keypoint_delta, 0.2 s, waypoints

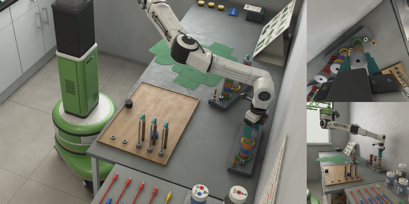R 471 1132 1153, 0 100 0, -73 0 -68, 48. Base. Camera 2121, 4 65 76, 100 -6 0

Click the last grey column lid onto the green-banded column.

R500503500487501487514501512 B500500500
